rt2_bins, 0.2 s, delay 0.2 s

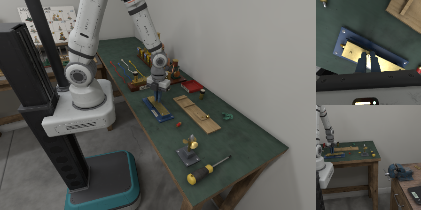R 398 -49 923, 0 0 -100, 71 -71 0, 9. Camera 199 -725 1426, 23 76 -61, 96 -27 3

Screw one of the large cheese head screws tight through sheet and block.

0 128 128 128 128 128 91 199
